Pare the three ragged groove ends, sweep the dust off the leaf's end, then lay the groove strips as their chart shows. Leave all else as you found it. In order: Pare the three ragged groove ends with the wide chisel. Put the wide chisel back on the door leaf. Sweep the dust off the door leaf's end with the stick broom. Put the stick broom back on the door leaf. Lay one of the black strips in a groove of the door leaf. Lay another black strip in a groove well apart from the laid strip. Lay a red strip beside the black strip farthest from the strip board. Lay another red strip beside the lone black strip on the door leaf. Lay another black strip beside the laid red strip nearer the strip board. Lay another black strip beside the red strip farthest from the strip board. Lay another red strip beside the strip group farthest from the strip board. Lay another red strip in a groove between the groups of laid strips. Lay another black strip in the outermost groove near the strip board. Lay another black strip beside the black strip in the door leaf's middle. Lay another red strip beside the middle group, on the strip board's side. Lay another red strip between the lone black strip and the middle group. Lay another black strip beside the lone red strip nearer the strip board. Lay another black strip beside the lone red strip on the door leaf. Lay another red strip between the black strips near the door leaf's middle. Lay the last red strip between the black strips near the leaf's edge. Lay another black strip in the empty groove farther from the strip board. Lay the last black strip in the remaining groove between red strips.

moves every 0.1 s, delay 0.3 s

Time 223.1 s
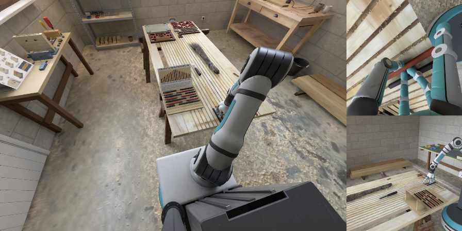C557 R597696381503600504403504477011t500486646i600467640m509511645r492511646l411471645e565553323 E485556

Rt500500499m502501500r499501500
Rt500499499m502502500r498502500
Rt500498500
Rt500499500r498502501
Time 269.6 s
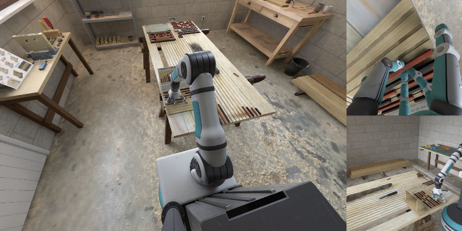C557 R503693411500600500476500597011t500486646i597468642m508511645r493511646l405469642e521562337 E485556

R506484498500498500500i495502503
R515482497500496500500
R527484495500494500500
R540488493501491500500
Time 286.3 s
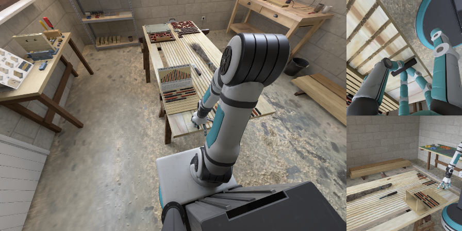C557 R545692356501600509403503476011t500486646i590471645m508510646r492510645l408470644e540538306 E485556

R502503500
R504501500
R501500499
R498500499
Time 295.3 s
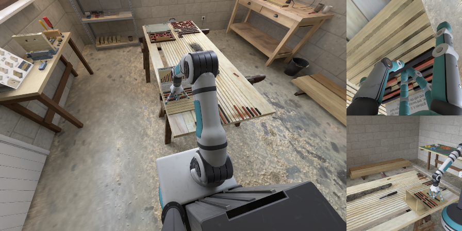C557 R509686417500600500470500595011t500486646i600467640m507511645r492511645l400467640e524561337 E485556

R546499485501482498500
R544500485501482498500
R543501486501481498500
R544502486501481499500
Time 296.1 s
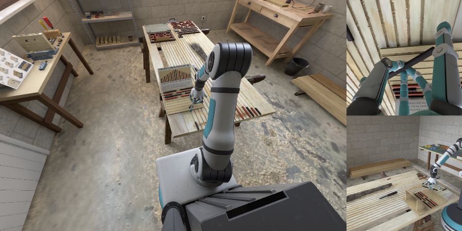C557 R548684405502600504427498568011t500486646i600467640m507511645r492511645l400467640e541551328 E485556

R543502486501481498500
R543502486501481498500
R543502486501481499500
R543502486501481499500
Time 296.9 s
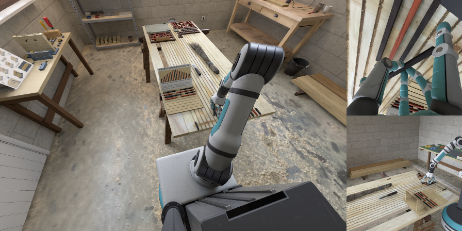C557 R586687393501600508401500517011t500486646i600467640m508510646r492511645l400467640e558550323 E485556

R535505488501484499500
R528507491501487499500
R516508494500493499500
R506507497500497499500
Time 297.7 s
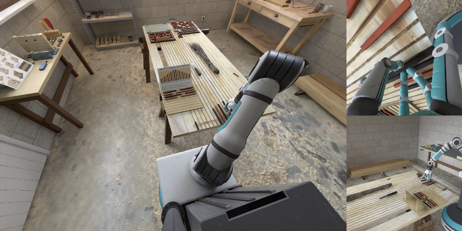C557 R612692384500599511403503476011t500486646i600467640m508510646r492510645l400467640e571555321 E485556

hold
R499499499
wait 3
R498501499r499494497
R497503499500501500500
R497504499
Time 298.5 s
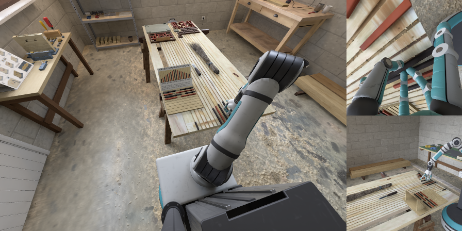C557 R612692384501599511403503476011t500486646i600467640m508510646r492510645l400467640e571555321 E485556

R499503499
R502503500
R504502500
R502502499499500499500
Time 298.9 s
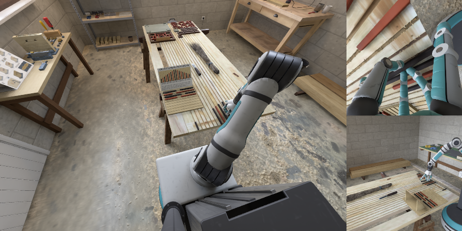C557 R611694384501599511403503477011t500486646i600467640m508510646r491510644l400467640e571555321 E485556

R498502499497500499500
R498502500496500499500
R501502500496500499500
R501501499
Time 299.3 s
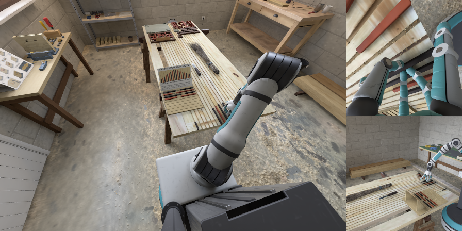C557 R612695384501600510403504477011t500486646i600467640m508510646r491510644l400467640e572557322 E485556

R499500499499500500500t500507497m500495498r500496499
Rt500502499m500498499r500498500
Rt500499500m501500500r499500500
Rm501501500
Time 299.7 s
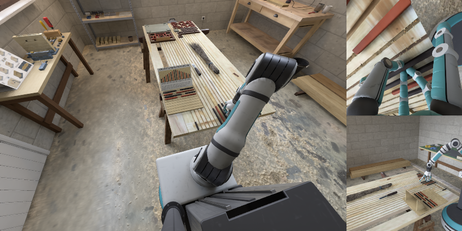C557 R612696384502600505403503477011t500486646i600467640m508510646r491510644l400467640e572558324 E485556

Rt500499500r499501500
Rt500499500m501501500r499501500
hold
Rm502501500
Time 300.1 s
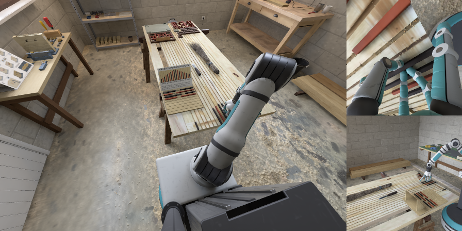C557 R612696385502600505403503477014t500484646i600467640m508511646r491511645l400467640e572558325 E485556

R499499499t500499499
R499498499
R499497499t500499500m502502501
Rr500499500
Rm500501501r501499500
Rt500501500
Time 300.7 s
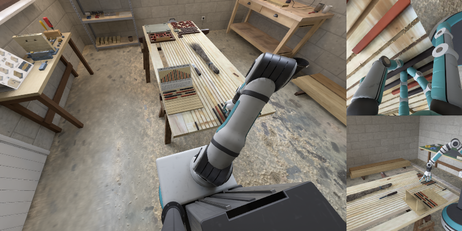C557 R612696384502600505403503477016t500483646i600467640m510512645r490512645l400467640e572558324 E485556

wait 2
R499498499
R499496499
R500491499
R499486499i503499498l497499498
R496483501500502500500t500499501i507498495m500501500r499501501l494498495
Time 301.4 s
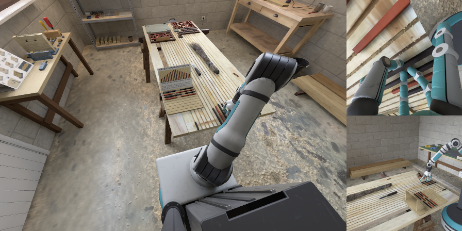C557 R611695384502600505403503477016t500483646i600467640m510513646r491511645l400467640e572558324 E485556

R492483504500505500500r499502501l491498493
R485486509500511500500m501501500r499503501
R478492513500515500500i504499497
R474495516499517501500i504499497
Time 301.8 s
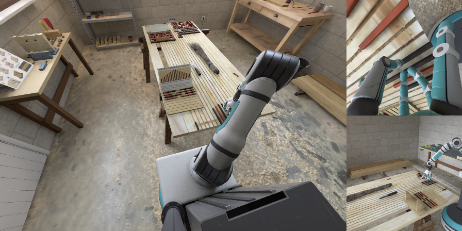C557 R610690385502600505402503479017t500483647i604466637m510513646r490512645l398466638e570555322 E485556

R473496517499519501500i504499497l496498497
R473497517500519501500i504498496
R472497517500519501500i504498496l496498496
R472496517500519501500
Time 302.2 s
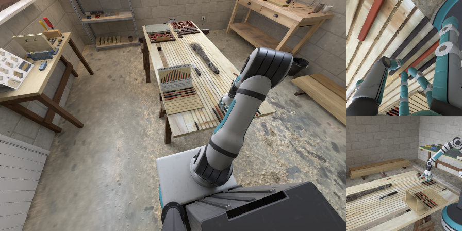C557 R601686391502600503400502502019t500482647i608465634m511514646r490514646l392465634e565554323 E485556

R472497517500519501500i502499498l497499498
R473497516500518501500m500501500
R473497516500518501500i501500499
R473497517500519501500
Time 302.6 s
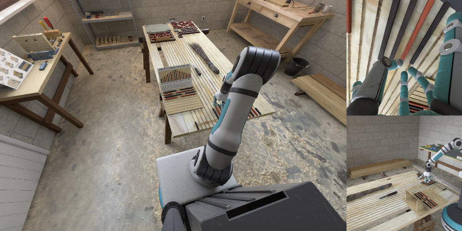C557 R589685399502600502405502530019t500482647i612463630m511514646r490514646l388463630e560554327 E485556

R473497517500519501500
R473496517500519501500
R472497517500519501500
R472497516500519501500
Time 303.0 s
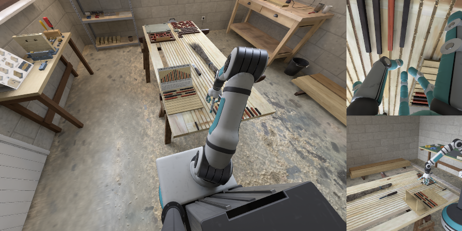C557 R577684407502600501417501556020t500482647i613463629m511515646r490514646l389463630e554556331 E485556

R473497517500518501500l498500498
R472497518500518501500
R470499519500518501500
R466501521500517501500l497499497
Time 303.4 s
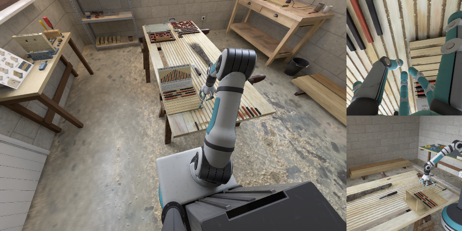C557 R565683415501600501437500577020t500482647i613463629m511515646r490514646l389463630e549558334 E485556

R462504524500515501500
R459505526500513501500
R460506525500512501500l498499498
R470505518500509500500
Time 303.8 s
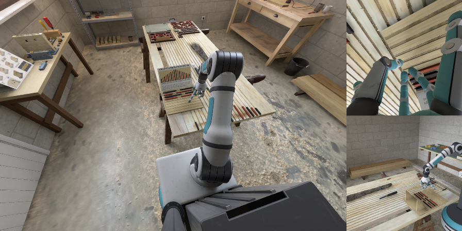C557 R553683423501600500457500590020t500482647i613463629m511515646r490514646l389464631e544563339 E485556

R481503511501505500500
R492500505501502501500
R498499501
hold
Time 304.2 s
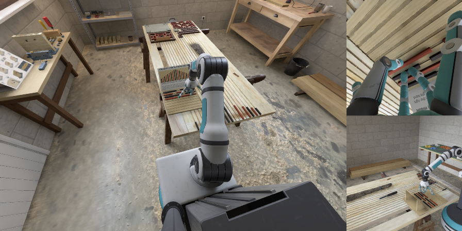C557 R537686433501600499474501597020t500482647i613463629m511515646r490514646l387463629e537571345 E485556

Rl501500500
hold
Rl499500499
R501499499l498500498
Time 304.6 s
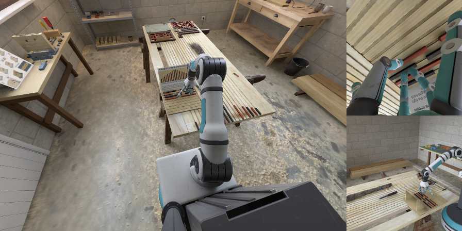C557 R535687435500600500475500597020t500482647i613463629m511515646r490514646l387463629e536572346 E485556

hold
R501499499l496499496
Rl498499498
hold
Rl496499496
R501502499l496499496
R501507498
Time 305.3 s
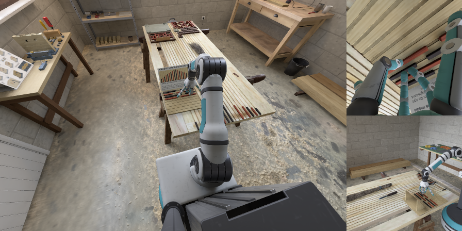C557 R535686434500600500475500597020t500482647i613463629m511515646r490514646l390464632e536572346 E485556

R500511498
R500512498
R500511498
R501508499
R501504499
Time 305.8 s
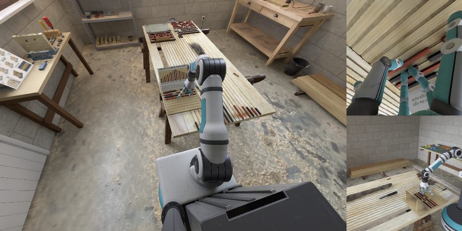C557 R536690434500600500475500597020t500482647i613463629m511515646r490514646l390464632e536573347 E485556

R500502499m500501501r499502501
Rm500502502r499502502
Rt500502500r498503502l498499498
Rt500505500m498499501r499503501
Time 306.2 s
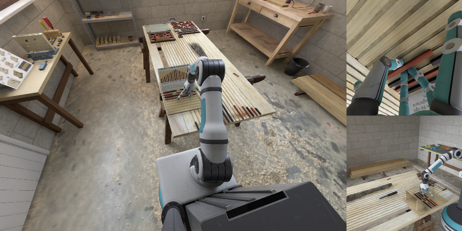C557 R536693434500600500475500597018t500482647i613463629m511513645r490513645l390464632e536575348 E485556

Rt500505500m500502501
Rt500502499m499500499r501500500
Rt500504497i497501503m497496497r503496498l500500499
R500502500t500507495i494502505m495493496r505494497l503501503
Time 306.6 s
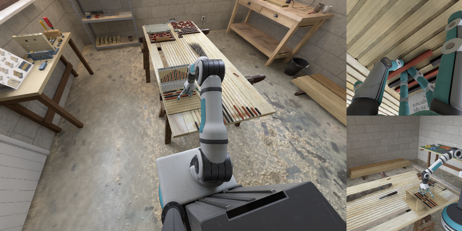C557 R535693434500600500475500597016t500485647i613463629m510513646r490513646l389464631e536575348 E485556

Rt500508495i494502505l506502505
Ri494502505r504495497l506502505
Ri494502505l506502504
Ri494502505l505501503
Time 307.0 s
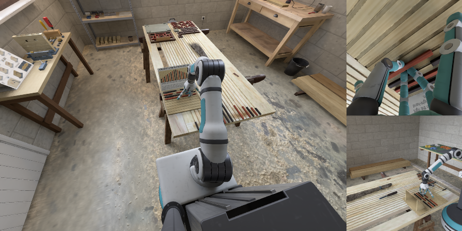C557 R535693434500600500475500597013t500486646i610464631m509512645r491512645l392465633e536575348 E485556

Ri494502504m497495497l504501503
Ri494502504r503495497l506502504
R501500499i494502504m498494497l505502503
R501498499i494502504l501501501
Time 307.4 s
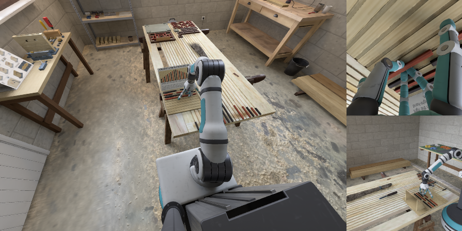C557 R535693434500600500475500597011t500487646i603467637m508511645r492511645l399467639e536575348 E485556

R500495499l501501501
R500489499
R503484496500499500500r502494497l499499499
R508482490500496499500
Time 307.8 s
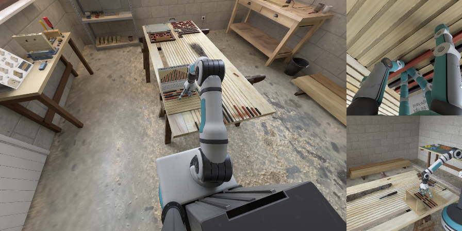C557 R536693434500600500475500597011t500487646i597469642m508511645r492511645l404469642e536575348 E485556

R514483483501491499500i500500499l499499499
R520488474501486500500
R525492467500483499500i499500500m498494497r501494497l502501501
R527493465500482499500i496501502l502501501
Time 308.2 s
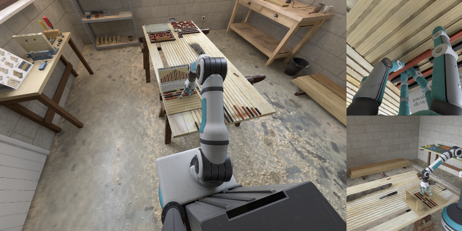C557 R537688432500600500472500596011t500487646i593470644m508511645r492511645l403468642e537571345 E485556

R526495468501482499500
R523497471501482499500l503501501
R520500474500482499500
R518501476500481499500m499493497l503501501
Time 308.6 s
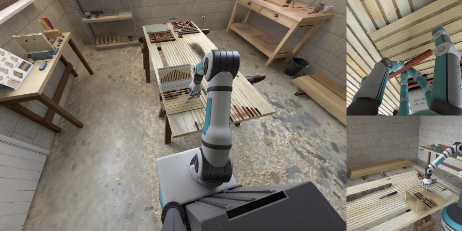C557 R547684419501600501450499587011t500487646i592470644m508511645r492511645l404469642e541560337 E485556

R517502478500481499500l504501502
R517502478501482498500
R517502478501482498500
R517502478501482499500
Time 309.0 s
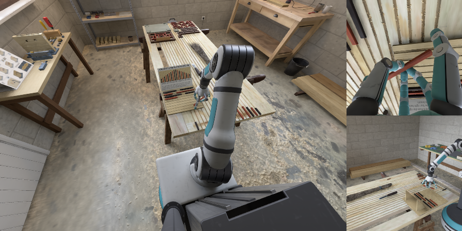C557 R555683409501600503431499572011t500487646i589471645m508511645r492511645l407470643e544554330 E485556

R517503478500482499500
R517502478500481499500
R517502478501481499500
R517502478501482499500
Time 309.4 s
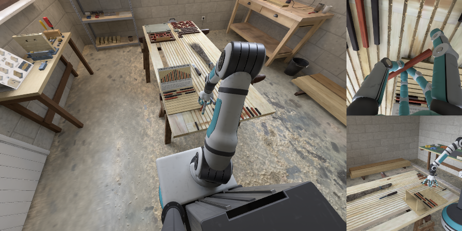C557 R563685399502600505412500547012t500486646i589471645m508511645r492511645l411471645e547550325 E485556

R517502478501482499500
R517502478501482499500
R517502478501482498500m499493497r500493497
R517503478500482498500
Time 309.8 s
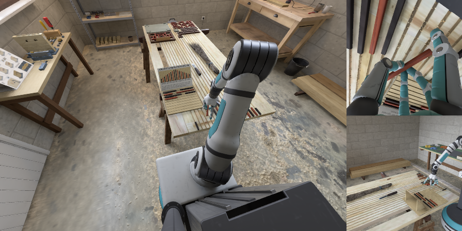C557 R570686390502600506402501520011t500486646i589471645m508511645r492511645l411471645e550547321 E485556

R516504479500483499500
R513506483501486499500
R509508487501490499500
R504508493500494500500
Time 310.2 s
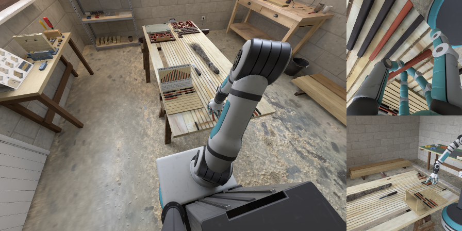C557 R578688380502600508400503493012t500486646i589471645m508511645r491511645l411471645e554545317 E485556

R502506497
hold
hold
hold
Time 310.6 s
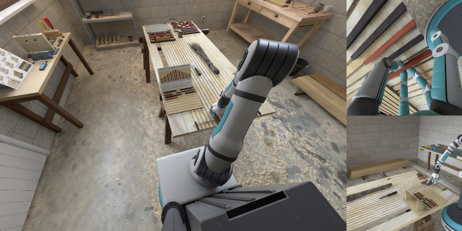C557 R581691375501600509403503476011t500486646i589471645m508511645r491511645l411471645e556545316 E485556

hold
hold
R499499499
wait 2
R500500500
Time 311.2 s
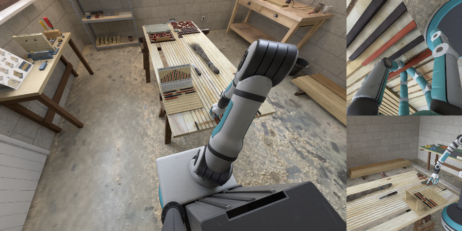C557 R582692375501600509403503476011t500486646i589471645m508511645r491511645l411471645e557546316 E485556

hold
hold
R500501499
R499503499500499500500m500493497
R499505499
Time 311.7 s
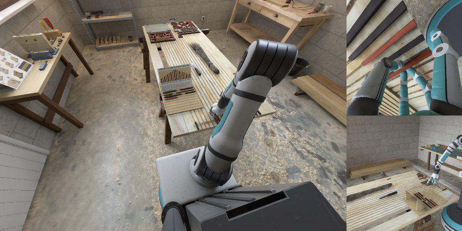C557 R581692375501600509403503476011t500486646i589471645m508511645r491511645l411471645e557546317 E485556

R500505500
R502504500
R504503500
R502502499
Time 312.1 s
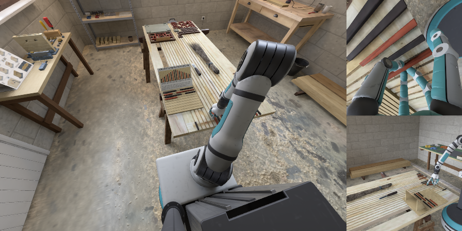C557 R581694375501600509403503476012t500486646i589471645m509511645r491511645l411471645e557547318 E485556

R498501498
R498501499
R501501500
hold
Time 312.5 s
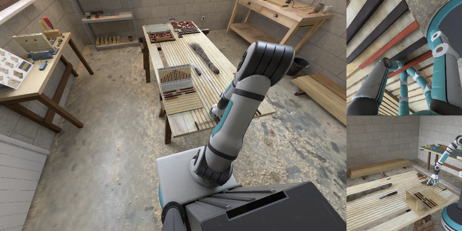C557 R582695375501600509403503476012t500486646i589471645m508511645r491510645l411471645e558548319 E485556

R500500499t500507497m500495498r501495498
Rt500503499m500498499r500498499
Rt500500499m500501500r499500500
Rt500500499
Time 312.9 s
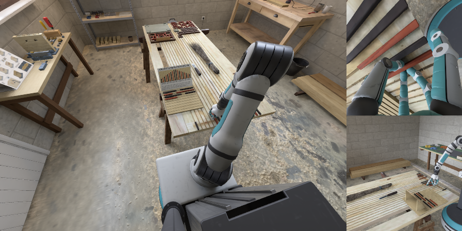C557 R582696375501600509403503476012t500486646i589471645m509510645r491510645l411471645e558548319 E485556

Rt500499500m501501500r499501500
Rt500499500
Rm502501501r499501500
R500499499
R499498499t500499500m502501501
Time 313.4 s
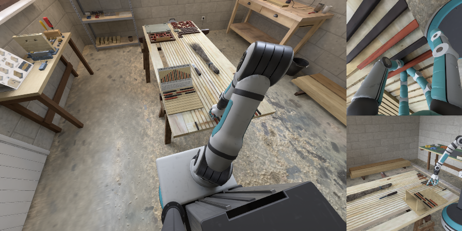C557 R582696375501600509403503475014t500484646i589471645m508511645r490512645l411471645e558548319 E485556

Rr500499500
Rm501501500
Rt500499500i509497495m501501500r500501500l491497495
Ri513496492m501502500r500502501l487496492
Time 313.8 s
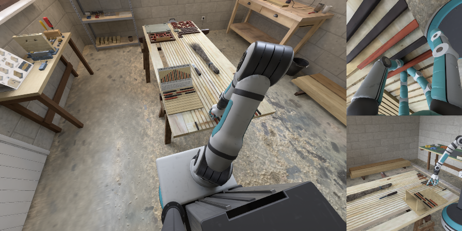C557 R582696375501600509403503476016t500483646i589471645m510512646r490512645l411471645e558548319 E485556

Ri513496492l487496492
R500498499t500499500i512496492r499502501l487496491
R500496499i511497492m500501501l489497492
R500492499i508498493l492497494
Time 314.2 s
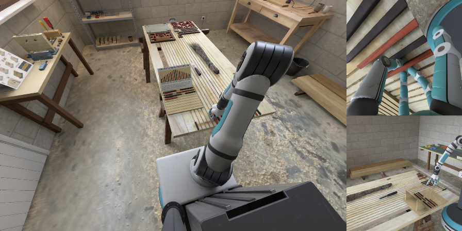C557 R582696375501600509403503476018t500482646i593469643m511513646r490512645l407469643e558548319 E485556

R500488499i506498495l495498495
R496484501500502500500t500501499i503499497m499499499r501499499l498499498
R492482504500505500500t500500501i502499498m499499500r500500501l498500498
R484486508500510501500t500501500m499499499r501500500l499500499
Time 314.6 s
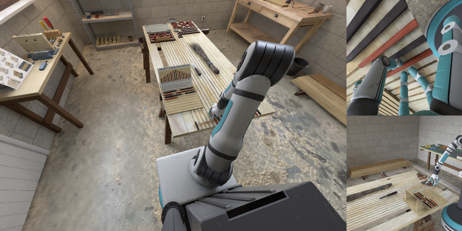C557 R582694375501600509403503476021t500481646i609465632m511515647r489515646l390464632e557547318 E485556

R476491513500515501500t500504498i498501502m497497498r502497498l502501502
R471495516499517501500t500501500i501500500m500501500r501500500l499500500
R469496517499518501500t500499501m501501501r500501501
R469497518499519501500
